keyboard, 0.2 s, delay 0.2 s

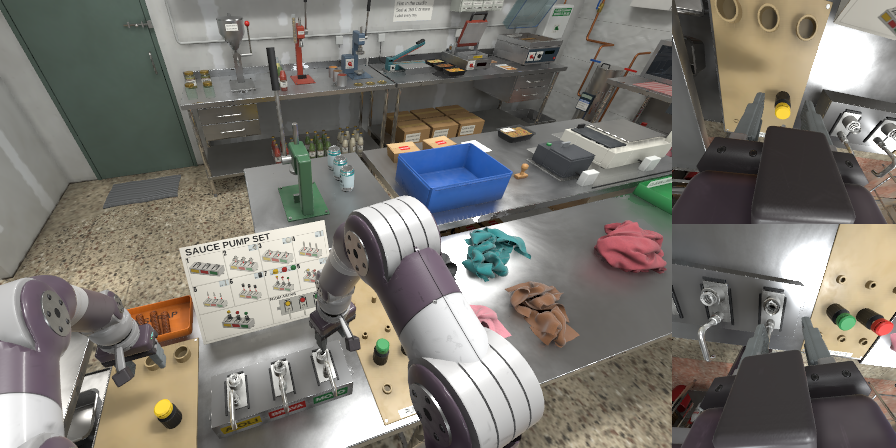R -10 699 400, -4 100 6, 80 0 60, 49. L -431 706 336, -2 100 5, 95 0 31, 53. Base. Camera 1701, 0 65 76, 100 0 0

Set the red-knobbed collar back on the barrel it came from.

R> d45 f1 w13 k1 e4 z5 L> d8 f15 s16 z5
